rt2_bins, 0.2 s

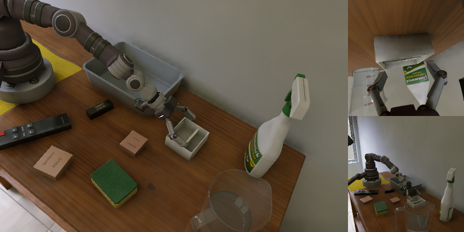R 437 -264 53, 69 -38 -61, 49 87 0, 80. Camera 250 -643 593, 23 61 -76, 97 -20 13

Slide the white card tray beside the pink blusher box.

0 127 128 125 130 130 124 33
